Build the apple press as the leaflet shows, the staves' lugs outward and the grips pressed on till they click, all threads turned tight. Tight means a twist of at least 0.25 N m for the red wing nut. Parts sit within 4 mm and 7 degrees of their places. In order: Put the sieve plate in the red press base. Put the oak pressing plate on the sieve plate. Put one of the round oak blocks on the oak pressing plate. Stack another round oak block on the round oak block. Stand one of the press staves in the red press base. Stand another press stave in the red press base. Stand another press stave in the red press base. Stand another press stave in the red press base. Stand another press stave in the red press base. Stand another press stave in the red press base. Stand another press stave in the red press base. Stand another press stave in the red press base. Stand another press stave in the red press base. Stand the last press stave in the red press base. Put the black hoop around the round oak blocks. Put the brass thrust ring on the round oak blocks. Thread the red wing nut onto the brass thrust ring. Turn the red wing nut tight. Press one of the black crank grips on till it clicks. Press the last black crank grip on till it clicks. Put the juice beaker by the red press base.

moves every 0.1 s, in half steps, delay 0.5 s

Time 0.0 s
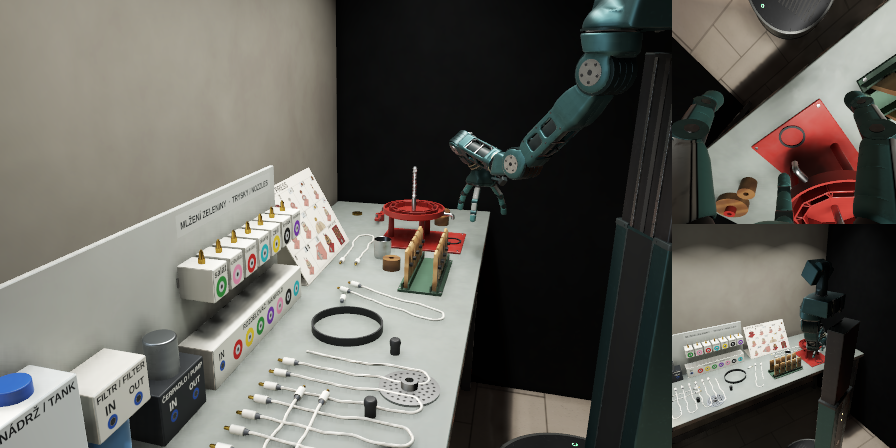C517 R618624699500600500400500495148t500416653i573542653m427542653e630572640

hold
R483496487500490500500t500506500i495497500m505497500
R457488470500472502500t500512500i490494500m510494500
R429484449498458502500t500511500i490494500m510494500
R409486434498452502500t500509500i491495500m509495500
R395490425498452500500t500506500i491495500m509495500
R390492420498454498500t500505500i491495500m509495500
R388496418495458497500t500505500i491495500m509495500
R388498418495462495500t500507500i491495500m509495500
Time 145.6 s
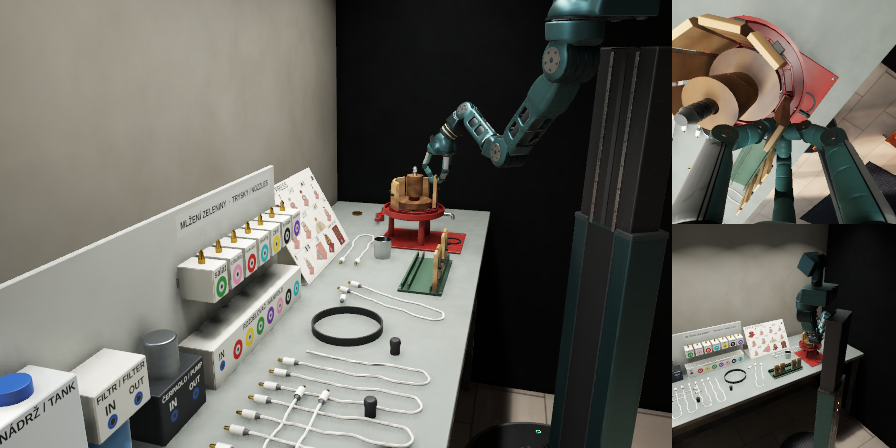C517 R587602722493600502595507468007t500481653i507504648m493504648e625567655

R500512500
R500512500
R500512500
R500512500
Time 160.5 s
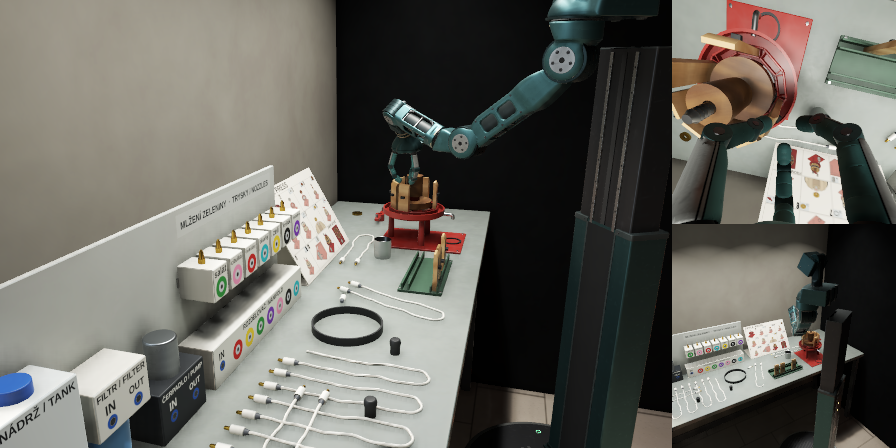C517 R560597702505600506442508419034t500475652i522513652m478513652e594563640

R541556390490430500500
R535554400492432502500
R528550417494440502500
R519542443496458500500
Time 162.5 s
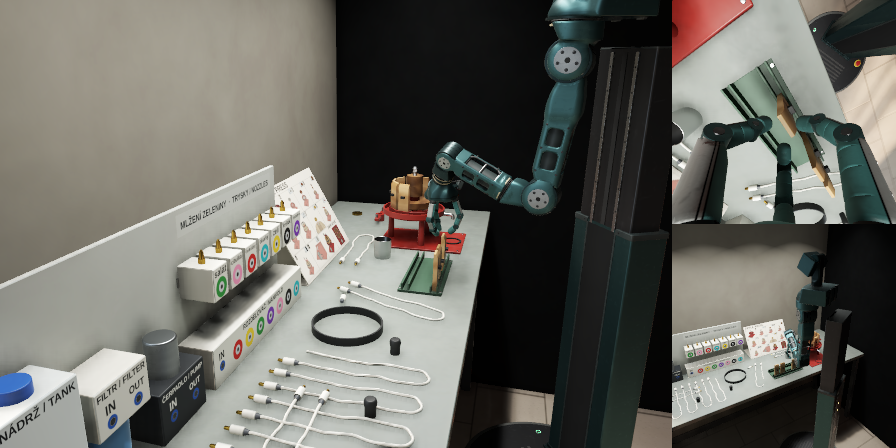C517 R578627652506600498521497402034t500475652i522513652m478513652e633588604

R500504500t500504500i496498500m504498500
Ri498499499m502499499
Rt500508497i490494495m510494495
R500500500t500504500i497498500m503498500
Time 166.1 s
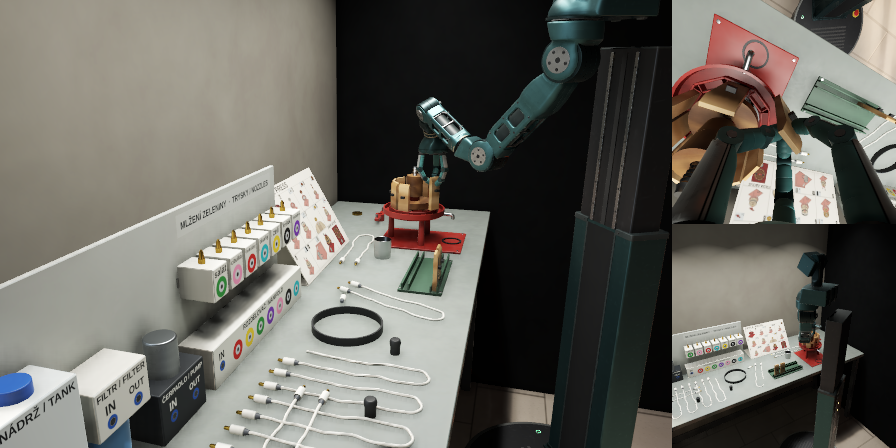C517 R579598708499599488457488410007t500492647i516509651m493504648e606564649

R500506500
hold
hold
hold
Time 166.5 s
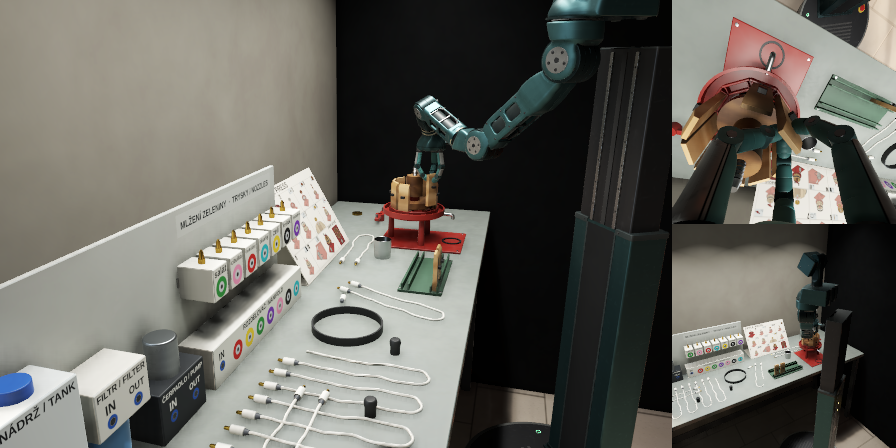C517 R579600714499599488456489411007t500492647i516509651m493504648e606561652

R494502500
R490504502
R492506502
R498508502
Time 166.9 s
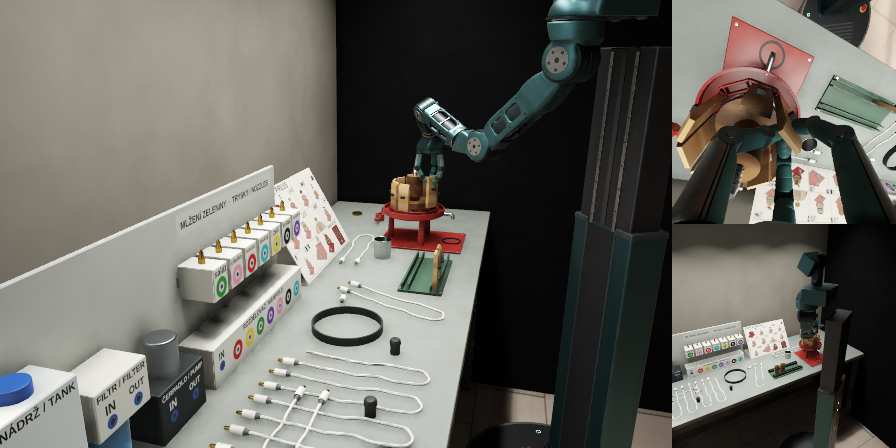C517 R579600714499599489457489411007t500492647i516509651m493504648e606561652

hold
hold
hold
hold
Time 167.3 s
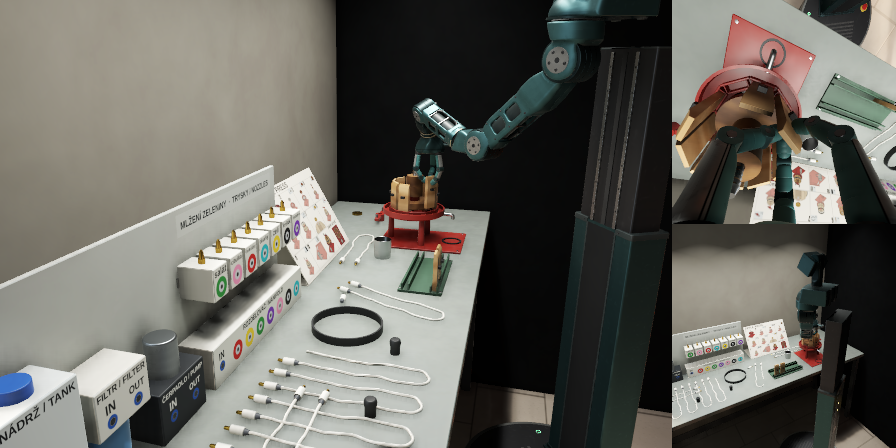C517 R577601715499599489457489411007t500492647i516509651m493504648e605561653

R500502500
R500504500
R502506500
R502510500
R500512500
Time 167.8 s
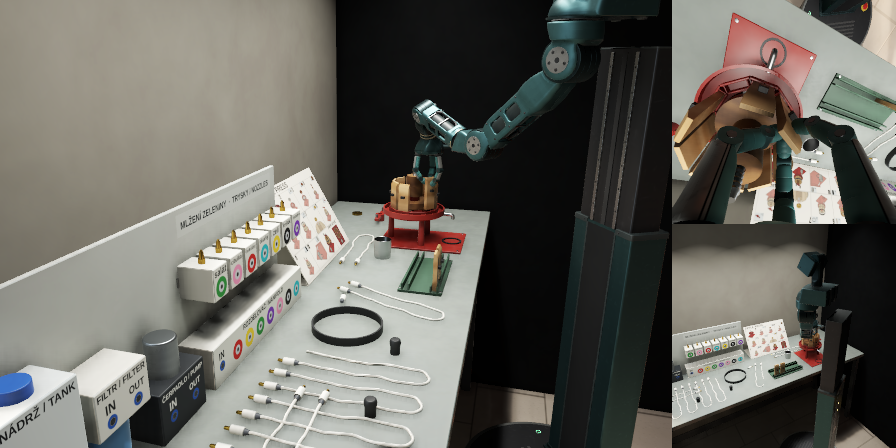C517 R577602715499599489457489411007t500492647i516509651m493504648e605561652

R500512500
R500510500
R500512500
R500512500
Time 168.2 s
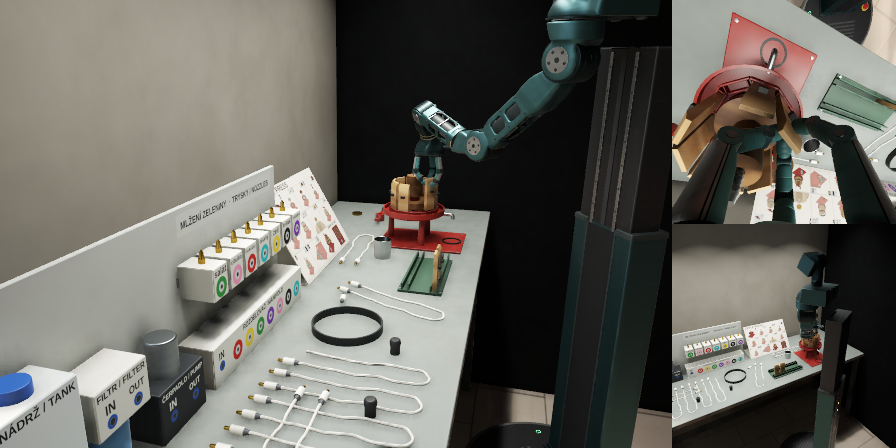C517 R578603715499599489457489411007t500492647i516509651m493504648e606561652

R500512500
R500510500
hold
R500502498
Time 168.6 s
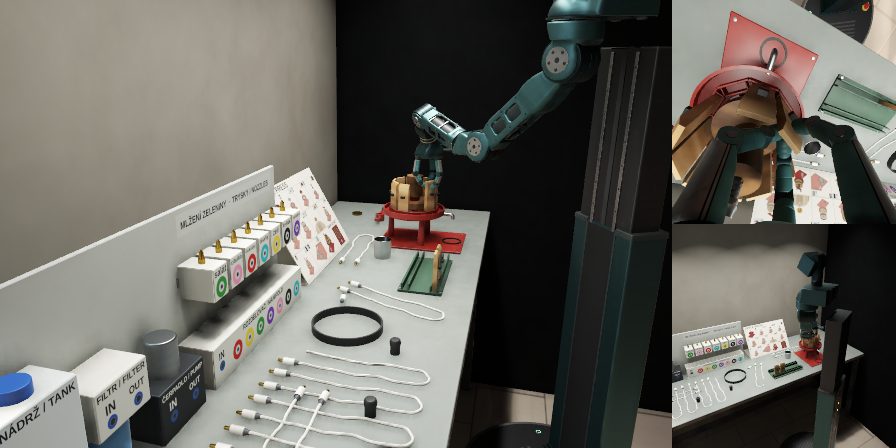C517 R578606715499599489457489411007t500492647i516509651m493504648e606562652

hold
R500502500
Rm514492489
Rt500503498i482490489m509495494
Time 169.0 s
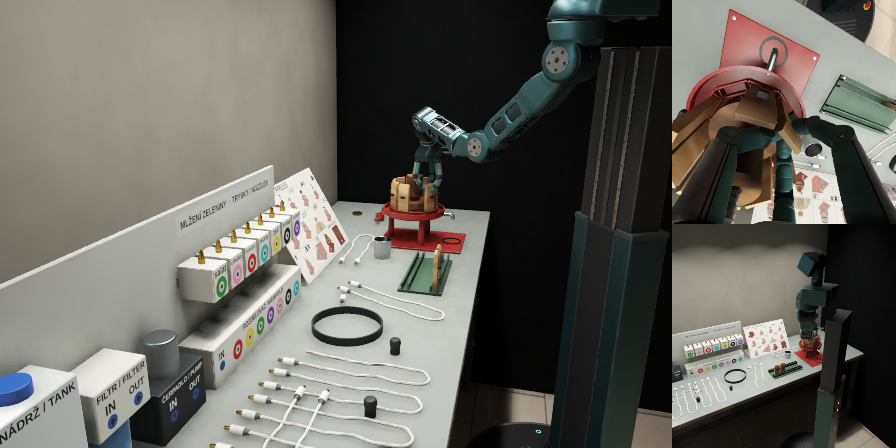C517 R577608715499599489457489411007t500492647i516509651m493504648e606562652

Rt500493503i494496497m497502501
Rt500486505i502501501m489507505
Rt500485505i503502501m487508505
Rt500487503i504502501m487508504
Rt500495501m494504502
Rt500499500m499501500
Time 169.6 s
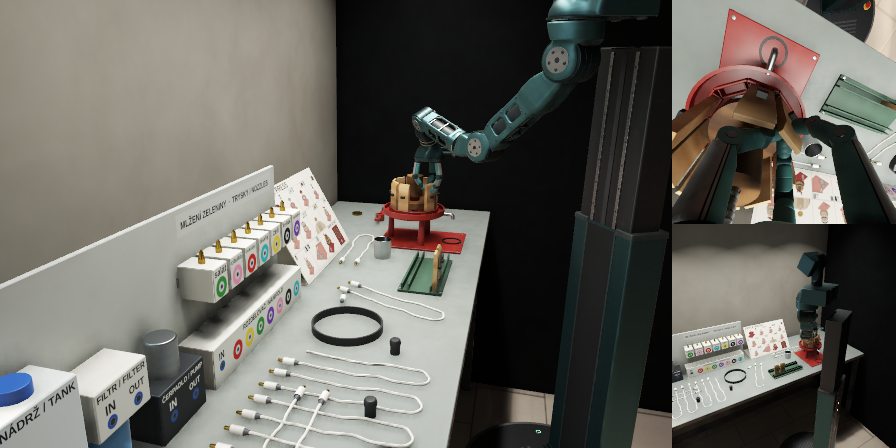C517 R577608715499599489457489411008t500491648i517510651m492504648e606562652

Rt500499500i502501500m499500500
R500494500t500499500
R500488500t500499500
R500482500
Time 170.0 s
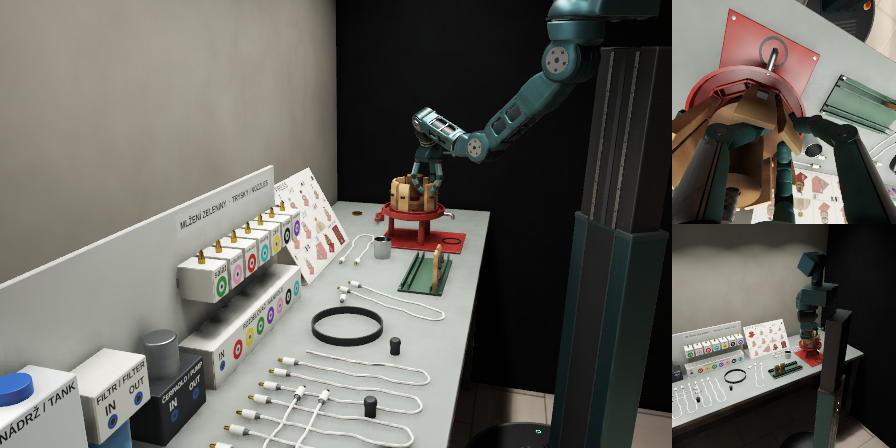C517 R577608715499599489457489411032t500475653i520511652m479512653e606562652

R500476500
R500466500
R500458494
R498458462500504498500
R494464424502504498500
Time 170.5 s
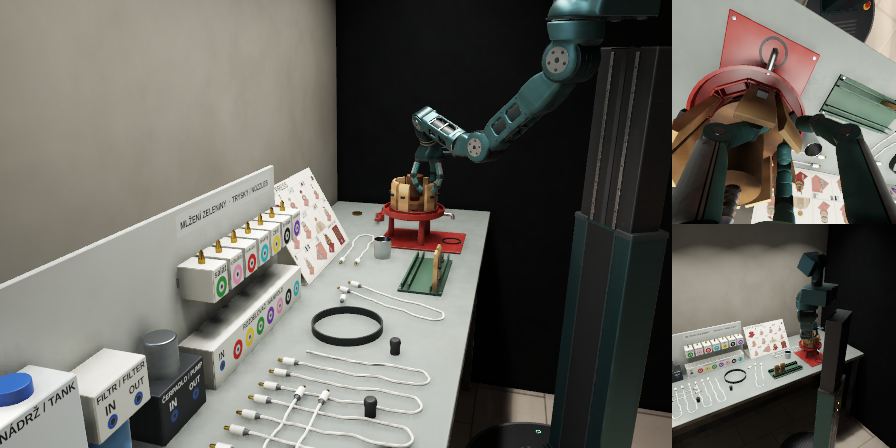C517 R578606715499599489457489411034t500474653i522512652m478513653e606562652

R491484388502500498500
R490502370502494498500
R489520360502486498500
R487530358502478498500
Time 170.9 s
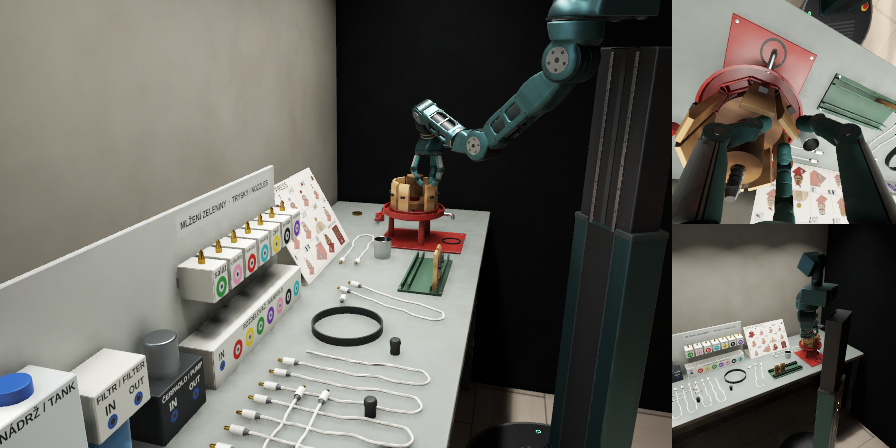C517 R578599714499599489456490411034t500474653i522512652m478513653e605562651

R485538359504472498500
R485542361504466498500
R485544361504462498500
R487548362504458498500
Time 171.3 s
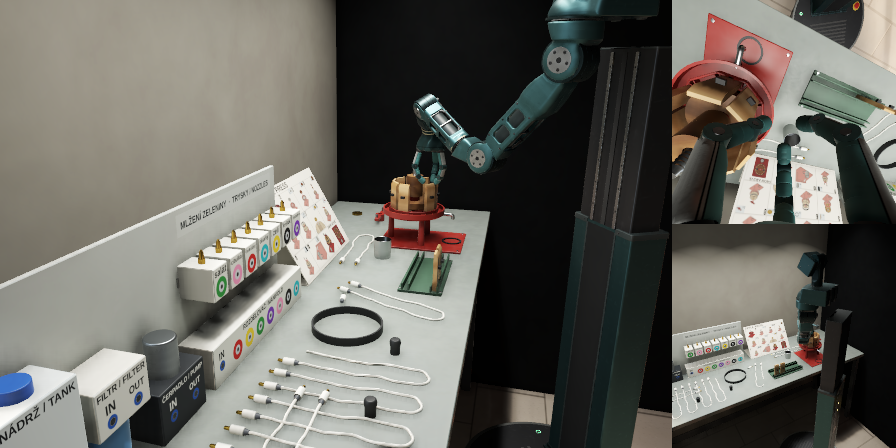C517 R576597692500600491457492410034t500474653i522513652m478513653e607573636

R486550367502456498500
R488552372500456498500
R489550388498460500500
R489548406496466500500
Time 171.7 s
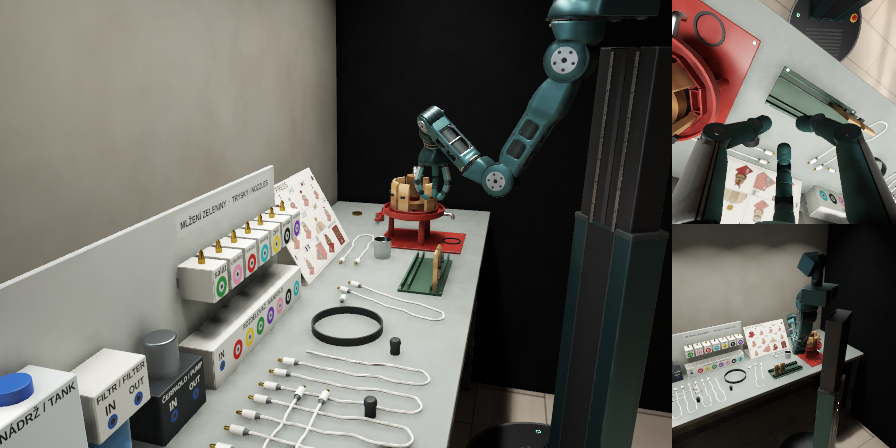C517 R573604663503600495477496403034t500474653i522513652m478513653e615583616

R491540444496478500500
R497528478
R500518498
R500510502
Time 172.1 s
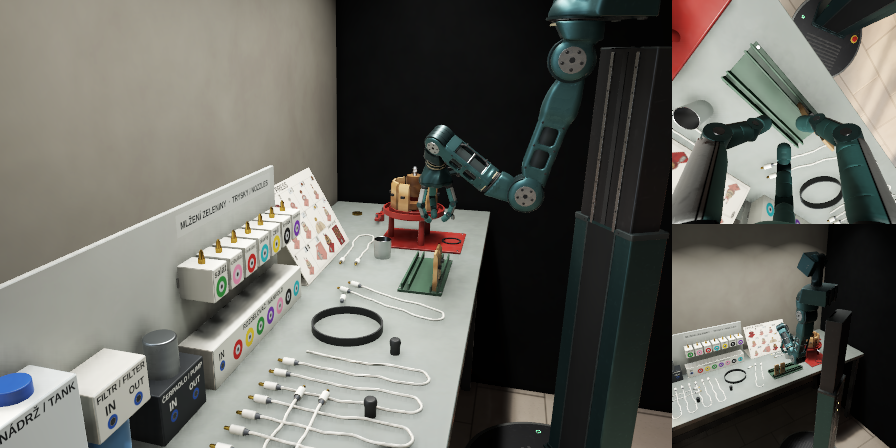C517 R570614636505600499507499400034t500474653i522513652m478513653e627587603

hold
R500502500
hold
hold
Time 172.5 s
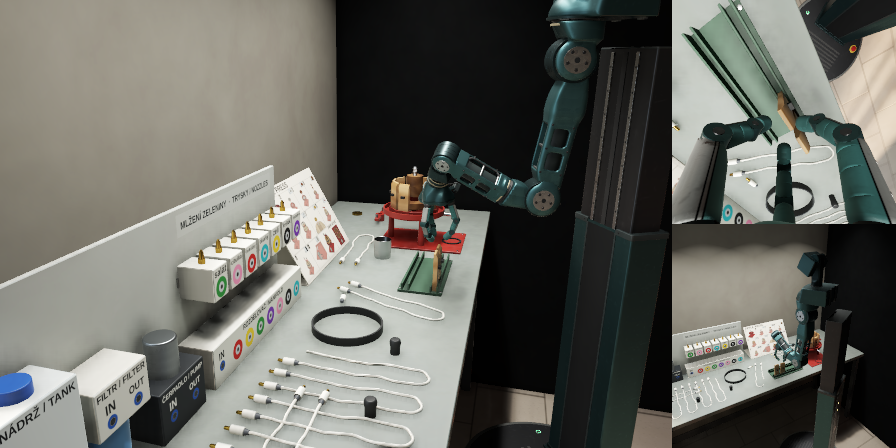C517 R569622626506600499520498402034t500474653i522513652m478513653e631588601

R500518500
R500536500500500498500
R502540498
R500530498
R500522500
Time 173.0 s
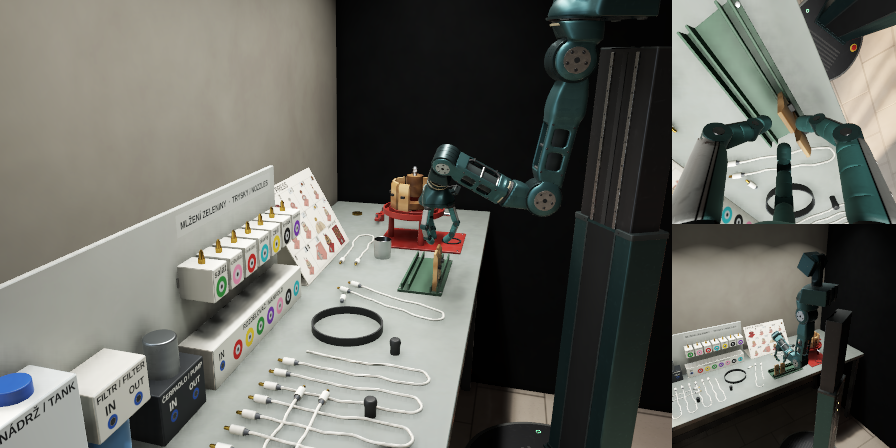C517 R569623626505600498520497402034t500474653i522513652m478513653e631588601

R500516500t500503500i498499500m503498500
R500512500t500505500i496498500m505497500
R500508500t500505500
Rt500505500i496498500m504498500
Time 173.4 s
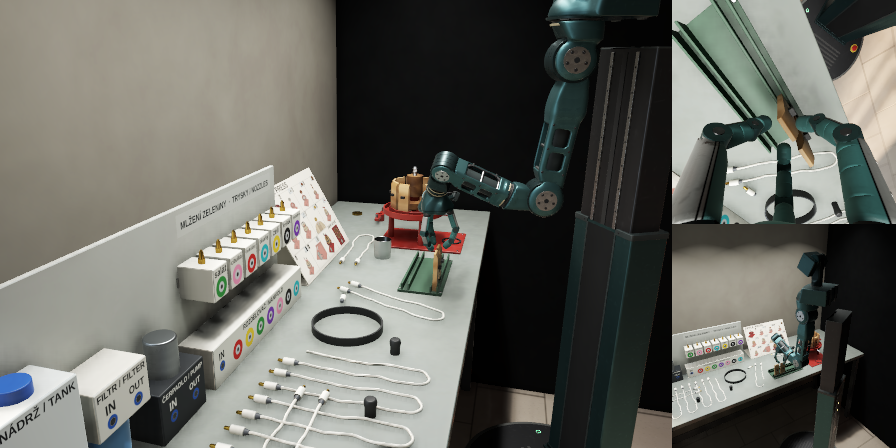C517 R569629626507600498520497402034t500474653i522513652m478513653e633588601

R500502500t500504499i496498499m505497498
Rt500509496i489494495m512493494
Rt500504500i497498500m504498500
Ri501501501m498501501
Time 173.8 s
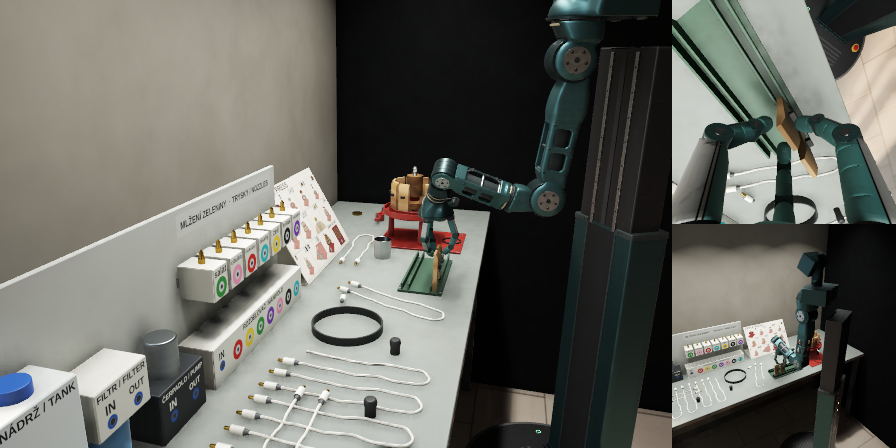C517 R569632626506600498520497402028t500478653i520511652m481511653e633588601

Rt500501502
Rt500504501
Rt500505500
Rt500505497i491495496m507496497
